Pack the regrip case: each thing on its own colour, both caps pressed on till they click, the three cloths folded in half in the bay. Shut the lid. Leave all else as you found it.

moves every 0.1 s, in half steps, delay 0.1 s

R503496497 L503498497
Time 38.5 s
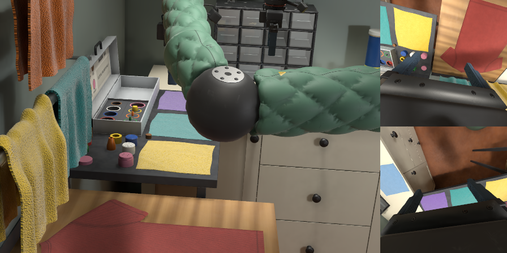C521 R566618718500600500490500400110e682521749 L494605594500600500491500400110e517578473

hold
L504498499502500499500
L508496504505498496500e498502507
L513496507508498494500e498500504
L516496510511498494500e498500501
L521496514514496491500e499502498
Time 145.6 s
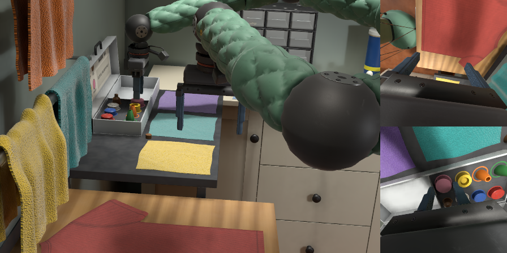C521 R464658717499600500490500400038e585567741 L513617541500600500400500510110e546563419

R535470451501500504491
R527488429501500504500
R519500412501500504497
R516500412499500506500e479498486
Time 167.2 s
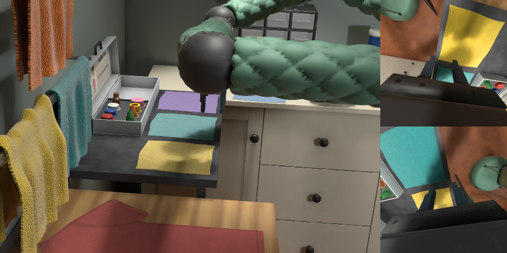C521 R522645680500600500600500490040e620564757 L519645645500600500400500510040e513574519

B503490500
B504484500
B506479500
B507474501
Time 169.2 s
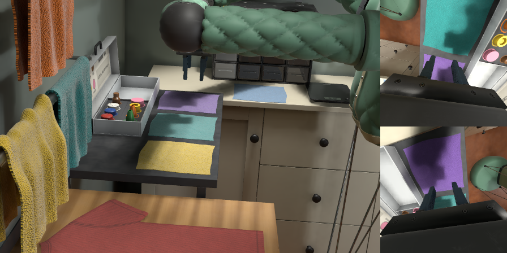C521 R508645757500600500600500491040e605564837 L505645723500600500400500509040e500574598

B508468500
B507472501
B506477501
B505483500
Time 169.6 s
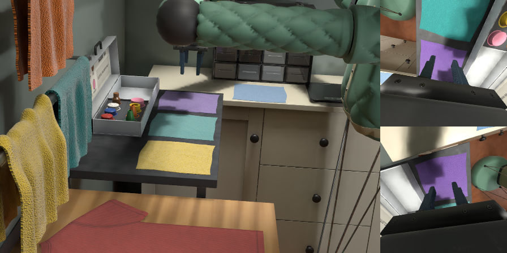C521 R506645769500600500600500491040e603564847 L503645734500600500400500509040e498574608

B504488500
B502493500
hold
hold
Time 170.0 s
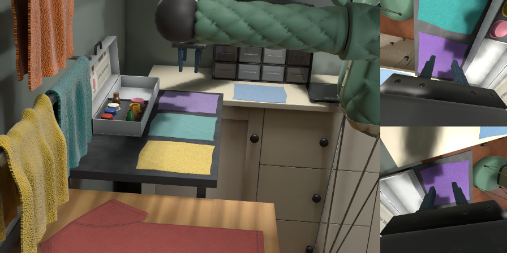C521 R505645775500600500600500491040e601564852 L502645740500600500400500509040e497574613

hold
hold
hold
R502530499 L502530499
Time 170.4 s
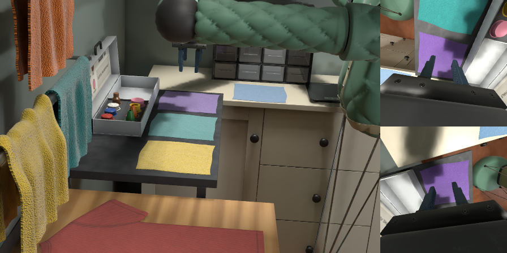C521 R505644774500600500600500491040e602564852 L502644740500600500400500509040e497574614

R503562497 L502562496
R503580497 L501580494
R502576496e472518492 L499576496e503548510
R502576496500502500500e470516491 L502576496500502500500e504546517
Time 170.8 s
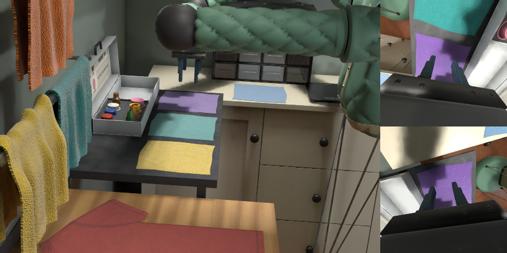C521 R505655775500600500600500491040e600568852 L502655740500600500400500509040e497581614

R503572497e471520490 L503574497e505548516
R504566499e471522490 L503566497e505548516
R503552497 L503552497e505540509
R500532497 L503532497e504526515
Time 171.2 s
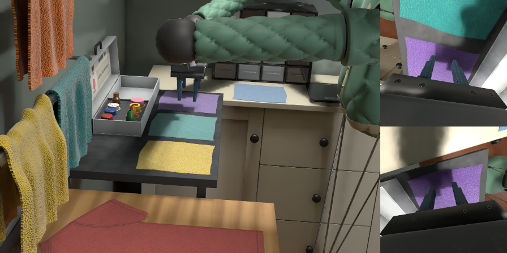C521 R505671774500600500600500490040e596571851 L502671739500600500400500510040e498589616

R502516499 L502516499
R502506499 L502506499
R503504497 L503506497
hold
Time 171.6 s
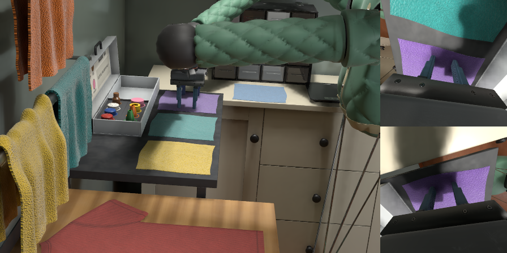C521 R505677774500600500600500490040e594572850 L502676739500600500400500509040e498592616

hold
R502500499
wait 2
L500502497
R502502499501500502494 L500502497500500500494
hold
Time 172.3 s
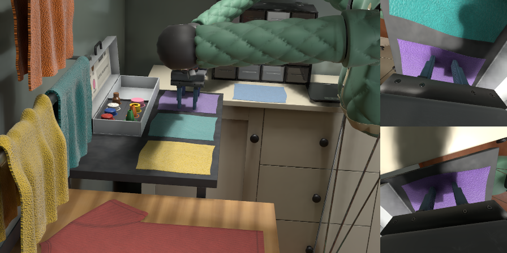C521 R505677774500600500600500490040e594572850 L502677739500600500400500510040e498592616

R502502499500500500500
hold
hold
R502502499500500500494 L503502497500500500494
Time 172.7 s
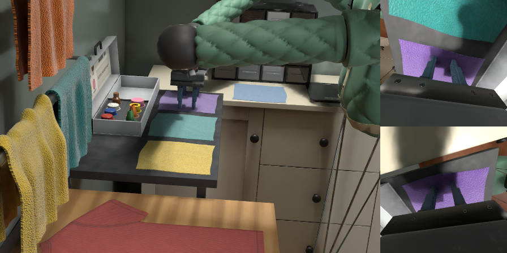C521 R505677774500600500600500490035e594573850 L502677739500600500400500510035e498592616

hold
hold
hold
R503502497501500502494 L503502497500500500494
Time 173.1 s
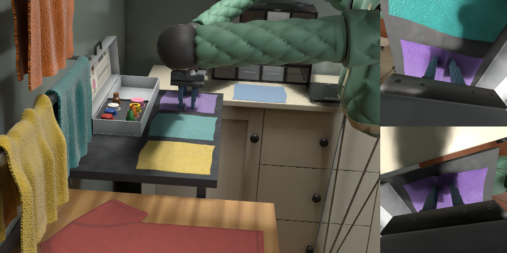C521 R505677774500600500600500490029e594573850 L502677739500600500400500510029e498592616

hold
hold
R502502499
R502502499500500500494 L502502499500500500494
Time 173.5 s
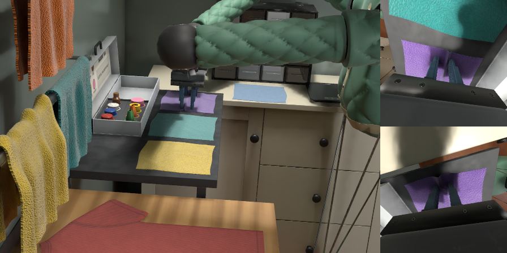C521 R505677774500600500600501490024e594573850 L502677739500600500400500510024e498592616

hold
hold
hold
R502502499500500500494 L500502497502500499494
hold
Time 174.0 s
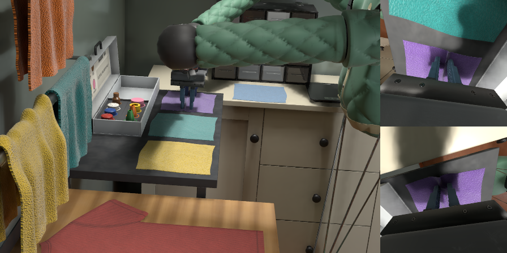C521 R505677774500600500600500490014e594573850 L502677739500600500400500510014e498592617

hold
hold
R502502499500500500496 L503502497500500500496
hold
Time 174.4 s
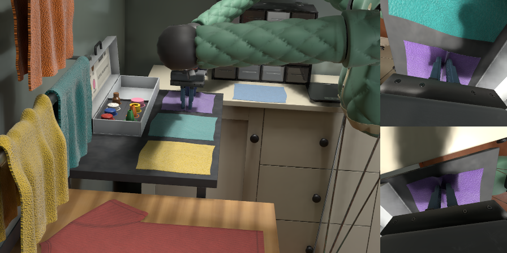C521 R505677774500600500600500491011e594573850 L502677739500600500400500510009e498592616

hold
hold
R502502499501502502497 L503502497500500500497
hold
R504502499500500500500 L505502496500500500504
